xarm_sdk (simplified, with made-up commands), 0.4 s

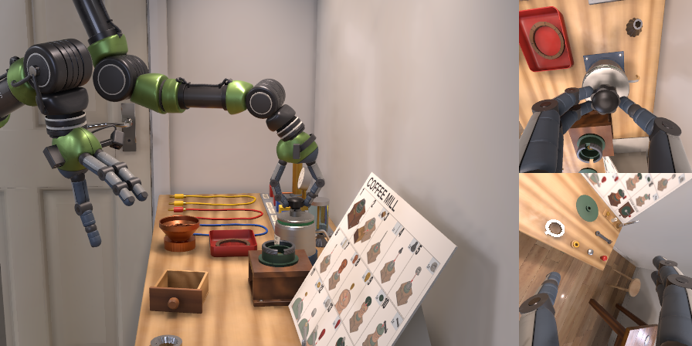R 448 -369 255, 59 -25 -77, 64 -45 63, 126, tips 0 -75 146, 12 74 147, -12 74 147. L 636 188 146, -1 1 -100, 99 11 -1, 33, tips 0 26 145, 12 -25 146, -12 -23 146. Base. Camera 863 -1294 551, -20 95 -22, 98 21 1
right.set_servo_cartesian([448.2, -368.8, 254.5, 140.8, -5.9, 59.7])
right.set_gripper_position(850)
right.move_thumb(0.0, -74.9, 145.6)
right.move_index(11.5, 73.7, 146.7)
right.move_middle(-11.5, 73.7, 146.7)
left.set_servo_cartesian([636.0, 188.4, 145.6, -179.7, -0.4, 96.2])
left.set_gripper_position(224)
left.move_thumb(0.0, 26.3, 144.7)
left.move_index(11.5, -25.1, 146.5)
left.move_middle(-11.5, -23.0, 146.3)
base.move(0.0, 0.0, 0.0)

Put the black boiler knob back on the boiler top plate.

right.set_servo_cartesian([447.9, -368.7, 254.6, 140.8, -5.9, 59.7])
left.set_servo_cartesian([636.2, 187.8, 145.6, -179.8, -0.4, 96.2])
left.set_gripper_position(290)
left.move_thumb(0.0, 32.0, 145.2)
left.move_index(11.5, -30.8, 146.7)
left.move_middle(-11.5, -28.6, 146.4)
